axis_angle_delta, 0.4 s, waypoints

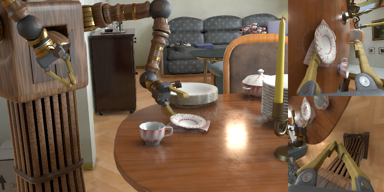R 361 -89 207, 21 45 -87, -36 -79 -50, 0. L 525 270 65, 92 -16 -35, 35 -6 94, 96. Camera 1317 -727 450, -68 69 -26, 72 69 -4

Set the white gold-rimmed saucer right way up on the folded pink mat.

right position: 0.1 0.1 0.0
left position: -1.6 -2.3 4.0; rotation: 0.50 0.68 -0.54 14.0; gripper: 10.0
